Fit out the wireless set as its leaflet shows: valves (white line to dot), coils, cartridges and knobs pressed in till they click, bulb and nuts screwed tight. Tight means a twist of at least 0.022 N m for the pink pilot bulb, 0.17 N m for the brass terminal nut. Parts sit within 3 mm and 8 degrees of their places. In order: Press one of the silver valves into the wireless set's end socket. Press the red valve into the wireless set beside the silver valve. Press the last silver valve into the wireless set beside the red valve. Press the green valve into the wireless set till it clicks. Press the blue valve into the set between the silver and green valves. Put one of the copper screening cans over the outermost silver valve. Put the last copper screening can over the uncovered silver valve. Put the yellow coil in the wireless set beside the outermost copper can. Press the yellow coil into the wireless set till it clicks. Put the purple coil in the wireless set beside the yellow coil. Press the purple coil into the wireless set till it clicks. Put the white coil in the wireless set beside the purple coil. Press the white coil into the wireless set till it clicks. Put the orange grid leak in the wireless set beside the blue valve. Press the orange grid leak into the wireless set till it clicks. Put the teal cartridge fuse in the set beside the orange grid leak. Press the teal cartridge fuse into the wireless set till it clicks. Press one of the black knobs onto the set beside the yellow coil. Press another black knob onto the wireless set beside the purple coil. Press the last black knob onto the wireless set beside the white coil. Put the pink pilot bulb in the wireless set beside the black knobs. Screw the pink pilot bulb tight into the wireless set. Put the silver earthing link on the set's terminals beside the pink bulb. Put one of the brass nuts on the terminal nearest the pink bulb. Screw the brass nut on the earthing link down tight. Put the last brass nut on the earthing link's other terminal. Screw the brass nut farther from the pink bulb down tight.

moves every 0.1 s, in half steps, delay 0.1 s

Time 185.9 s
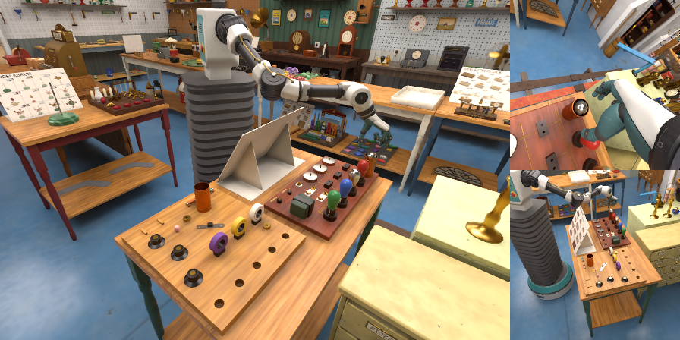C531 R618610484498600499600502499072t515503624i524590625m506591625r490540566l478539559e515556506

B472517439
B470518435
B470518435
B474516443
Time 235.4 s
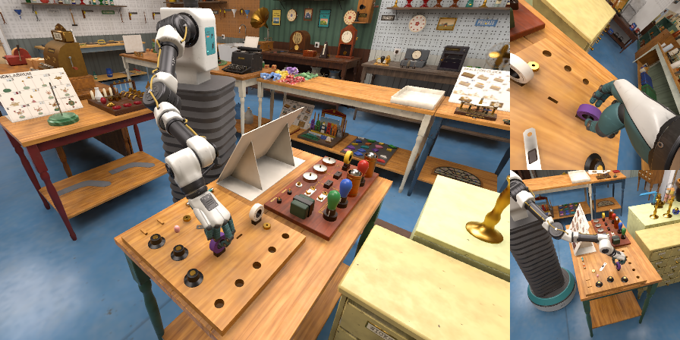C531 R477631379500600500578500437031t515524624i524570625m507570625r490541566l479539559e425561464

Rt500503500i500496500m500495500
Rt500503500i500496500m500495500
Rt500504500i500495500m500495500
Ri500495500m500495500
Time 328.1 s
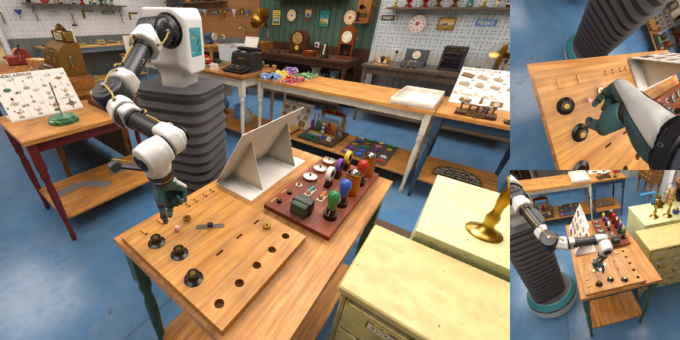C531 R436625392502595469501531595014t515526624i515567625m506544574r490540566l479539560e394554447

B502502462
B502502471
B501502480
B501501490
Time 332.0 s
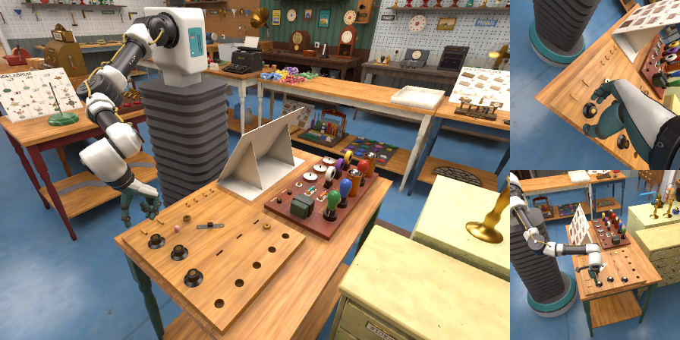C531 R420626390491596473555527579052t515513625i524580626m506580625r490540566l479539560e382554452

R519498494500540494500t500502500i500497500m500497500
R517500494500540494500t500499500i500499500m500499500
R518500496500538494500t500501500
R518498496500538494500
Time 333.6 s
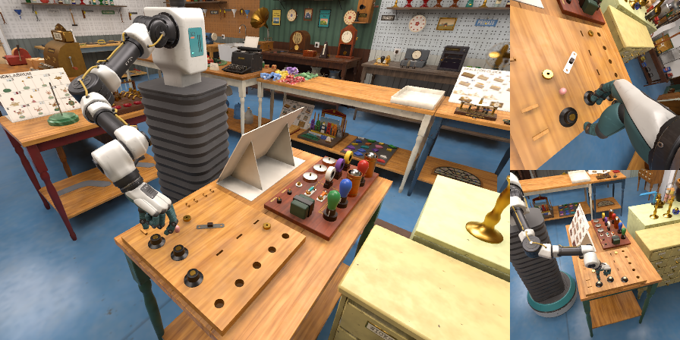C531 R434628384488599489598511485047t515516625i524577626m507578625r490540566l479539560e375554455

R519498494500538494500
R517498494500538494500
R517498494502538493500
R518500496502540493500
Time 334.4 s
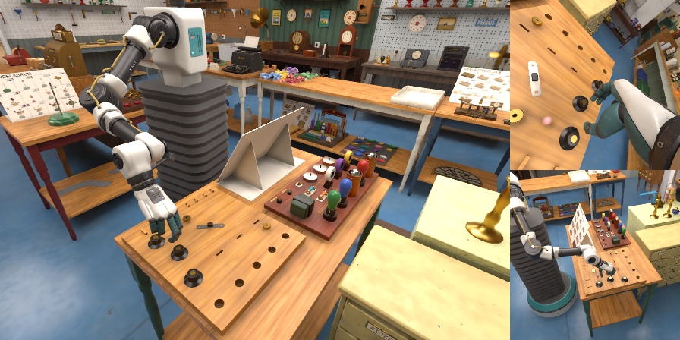C531 R441629381493600497577503436047t515516625i524577626m507578625r490540566l479539560e378563460

R517498494501540496500
R517500494500540494500
R517500494500538494500
R517500494500538494500
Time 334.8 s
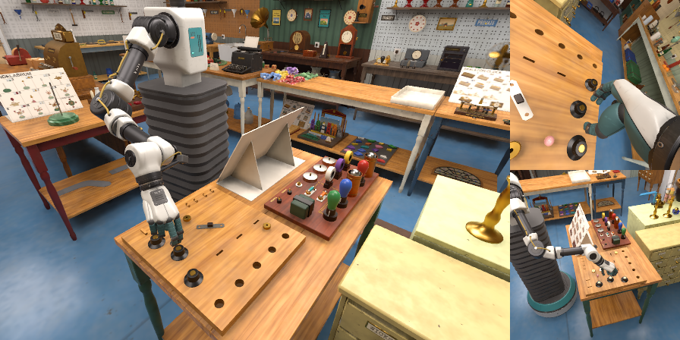C531 R445629379496600499556501417047t515516625i524577626m507578625r490540566l479539560e383569463

R518498496501536496500
R512498498501524496500
R504498501499510498500
hold
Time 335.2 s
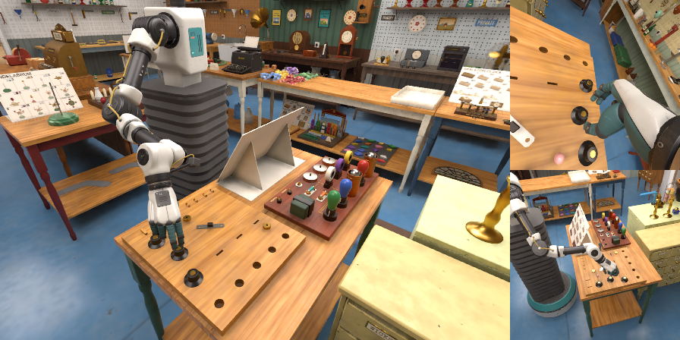C531 R448630378500600500536500407047t515516625i524577626m507578625r490540566l479539560e390573465

hold
hold
hold
R501516504
R503536503
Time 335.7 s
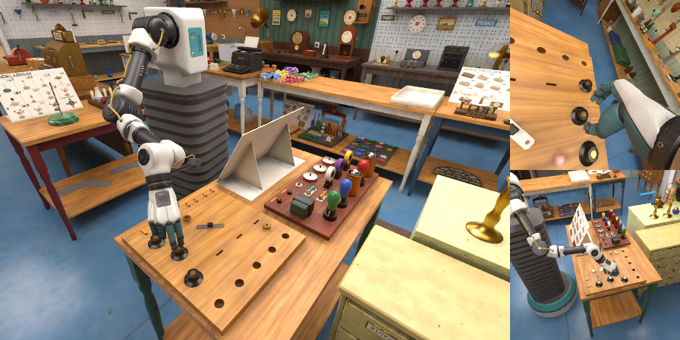C531 R448630378500600500535500406047t515516625i524577626m507578625r490540566l479539560e390573465

R503546503501498502500
R503542501
R503534501
R503526501
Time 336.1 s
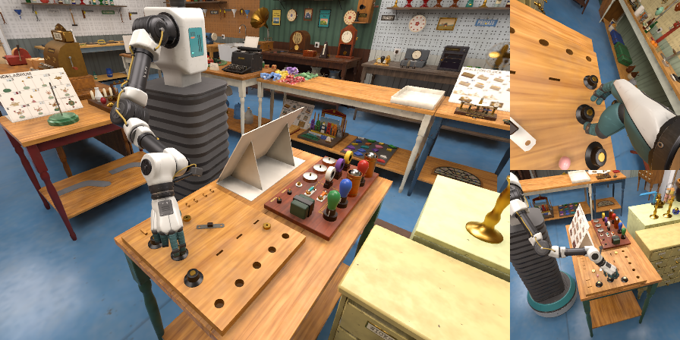C531 R448638378500600500536501407047t515516625i524577626m507578625r490540566l479539560e395576467

R501514502
hold
hold
hold
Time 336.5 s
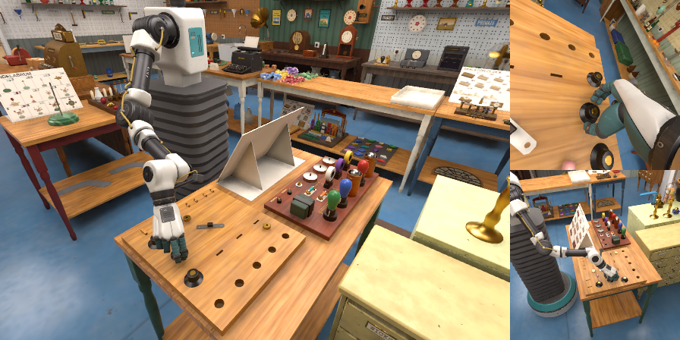C531 R449642378500600500536500407047t515516625i524577626m507578625r490540566l479539560e398577468

Rt500505500i500494500m500495500
hold
Rt500505500i500494500m500495500
Rt500504500i500494500m500495500
Rt500504500i500494500m500495500
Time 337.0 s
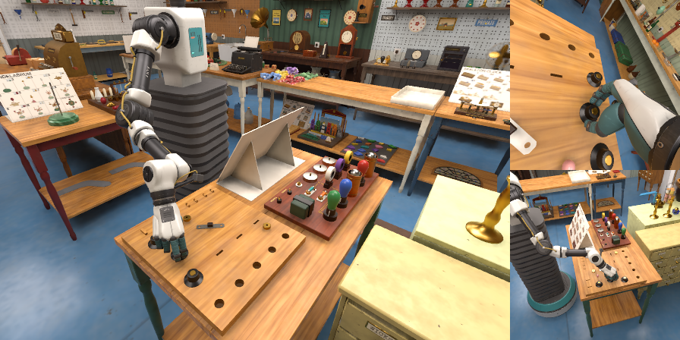C531 R449642378500600500536500407035t515521625i524570626m507572625r490540566l479539560e398577468

Rt500505500i500494500m500495500
Rt500505500i500494500m500495500
Rt500505500i500494500m500495500
Rt500502499i500498499m500499499
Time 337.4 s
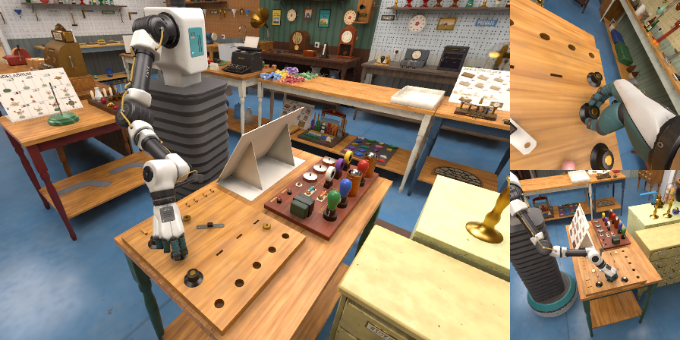C531 R449642378500600500536500407025t515525625i524564626m507566626r490540566l479539560e398577468

Rt500507498i499496498m499498498l500500499
Rt501513497i499494498m499495498r500500497l500500497
Rt502517496i499492498m500493498l501500497
Rr500500497l501501497
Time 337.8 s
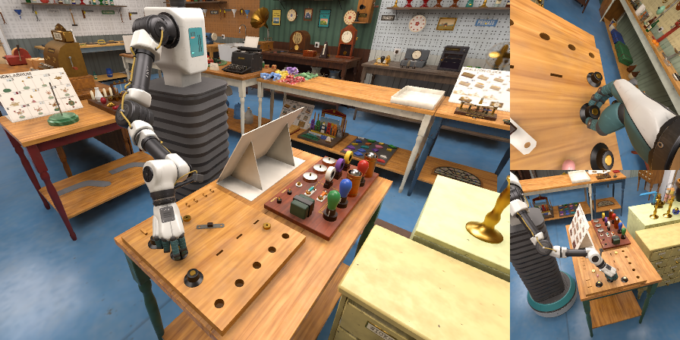C531 R449642378500600500536500407023t515526624i524563626m506565625r490540564l479539558e398577468

Rt502515496r500500497l501501497
R501480504i498492497r500500497
R501450504r500500497l500500498
R499418503
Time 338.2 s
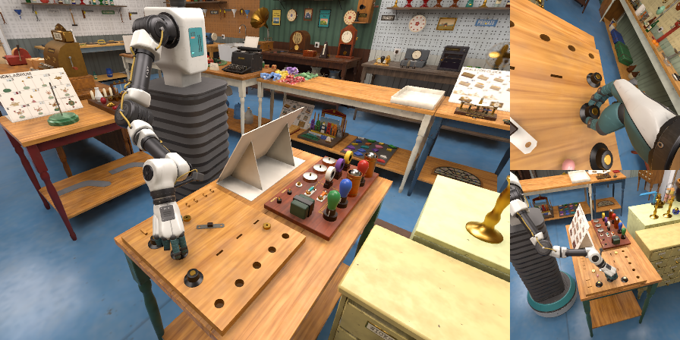C531 R449640378500600500536500407022t515527624i524563625m507565625r490540560l479540554e397577468

R498396501r500501497l500500498
R506390506500504500500
R522390516500508500500
R541406528500516500500r499501499l500501499
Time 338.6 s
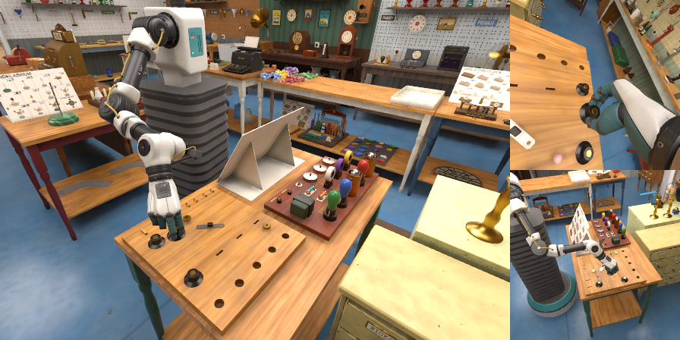C531 R449621379500600500534500406022t515527624i524563625m507565625r491541557l479540552e388571463

R563424538500524500500
R573444543502530499500
R573458543502530499500r500501499l500501499
R556474534500522500500
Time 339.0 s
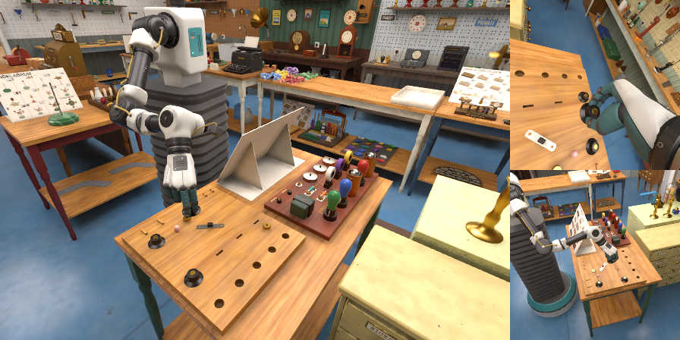C531 R461607386500600500518500402022t515527624i524563625m507565625r490542557l478541551e396573464

R527486518
hold
hold
hold
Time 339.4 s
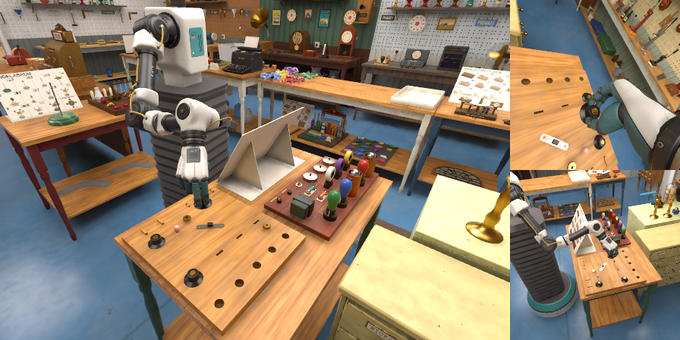C531 R467605389500600500511500401022t515527624i524563625m507565625r490542556l478542551e406577467

hold
hold
B501503501
B502513506
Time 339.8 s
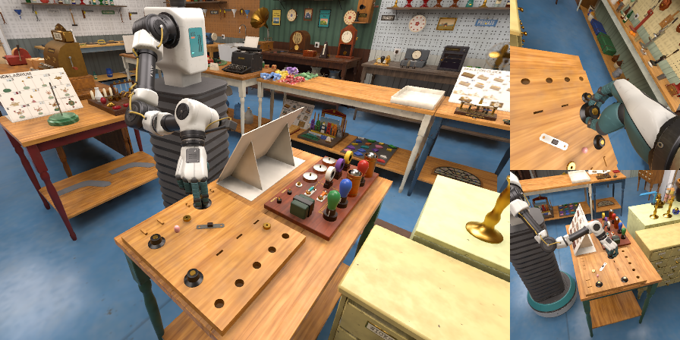C531 R467605389500600500511500401022t515527624i524563625m507565625r490542556l478542551e406577467

B504528514
B505540520
B507550525
B508558528
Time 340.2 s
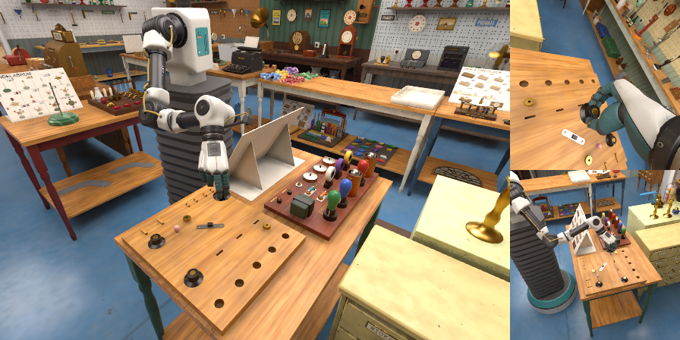C531 R482605401501600500516500401022t515527624i524563625m507565625r490542556l478542551e416577475

B508559529
R497500497 B507557528
B507552526
B506543521
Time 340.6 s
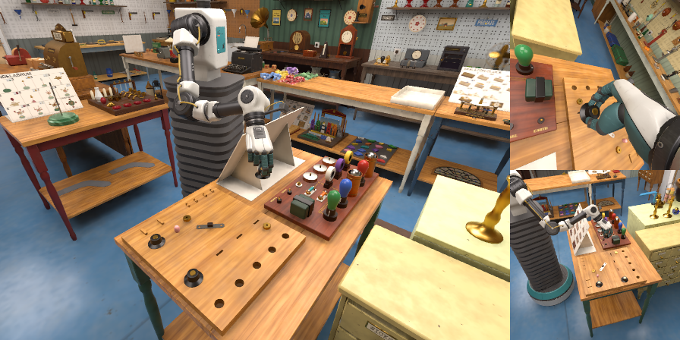C531 R512605429500600500524500403022t515527624i524563625m507565625r490542556l478542551e438577495

B504531515
B502516508
B501508504
B504512506
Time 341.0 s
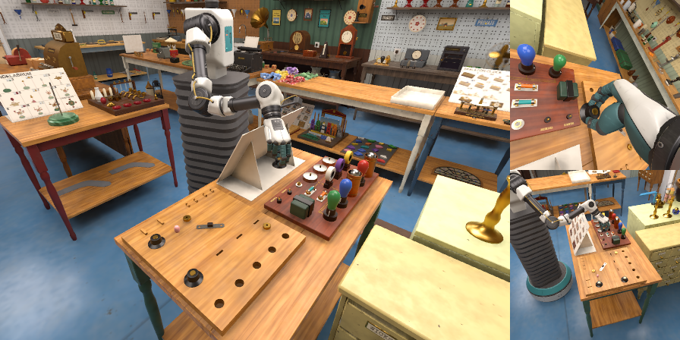C531 R524604442500600499528499404022t515527624i524563625m507565625r490542556l478542551e449576507

B508524512
B511538519
B514549524
B516555526
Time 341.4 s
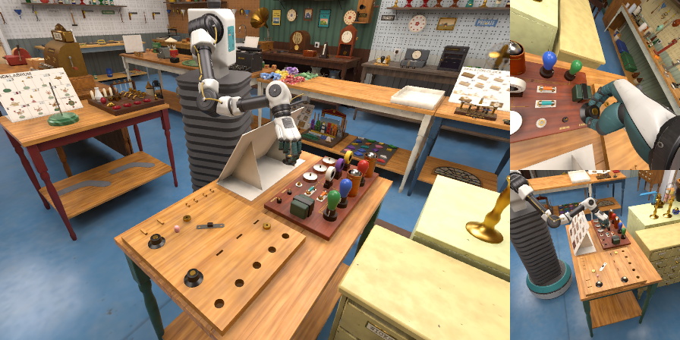C531 R537606454501600500532500405022t515527624i524563625m507565625r490542556l478542551e459577516

B517558527
B516558528
B514551525
Rt503515496m499493497r500501500 B512543521
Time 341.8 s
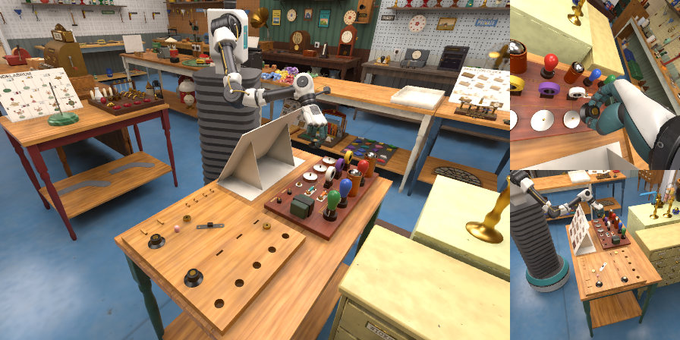C531 R565605485500600500540500408022t515527624i524563625m507565625r490542556l478542551e481577539

B510533516
B506520510
hold
hold
